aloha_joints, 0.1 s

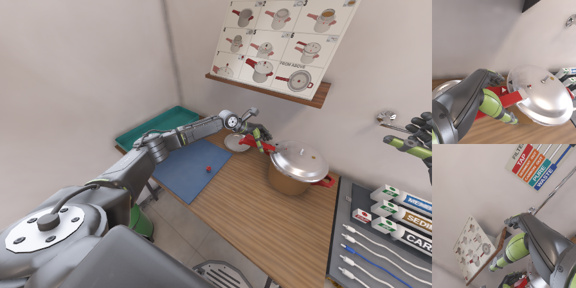R joints 16 27 10 143 32 -54 102, 457 -205 474, 59 79 16, 79 -61 10, 96, tips 15 -12 123, 21 106 124, 4 106 125, -13 107 122, -28 104 102. L joints 64 30 -64 74 82 -43 41, 621 39 195, -12 -70 -70, -99 12 6, 92, tips 15 7 124, 21 -100 125, 4 -100 125, -13 -101 122, -28 -100 104. Torso joints 452. Base. Head 26 44. Camera 97 36 645, 65 32 -69, 44 -90 0
[1.109, 0.528, -1.112, 1.296, 1.424, -0.753, 0.720, 0.96, 0.015, 0.007, 0.124, 0.021, -0.100, 0.125, 0.004, -0.100, 0.125, -0.013, -0.101, 0.122, -0.028, -0.100, 0.104, 0.272, 0.464, 0.172, 2.495, 0.564, -0.946, 1.776, 1.00, 0.015, -0.012, 0.123, 0.021, 0.106, 0.124, 0.004, 0.106, 0.125, -0.013, 0.107, 0.122, -0.028, 0.104, 0.102, 0.452, 0.000, 0.000, 0.000, 0.451, 0.762]

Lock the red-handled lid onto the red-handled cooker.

[1.117, 0.487, -1.065, 1.170, 1.580, -0.823, 0.495, 0.96, 0.015, 0.007, 0.124, 0.021, -0.101, 0.126, 0.004, -0.101, 0.125, -0.013, -0.102, 0.122, -0.028, -0.100, 0.105, 0.271, 0.464, 0.173, 2.496, 0.565, -0.946, 1.776, 1.00, 0.015, -0.012, 0.123, 0.021, 0.106, 0.124, 0.004, 0.106, 0.125, -0.013, 0.107, 0.122, -0.028, 0.104, 0.102, 0.452, 0.000, 0.000, 0.000, 0.451, 0.762]
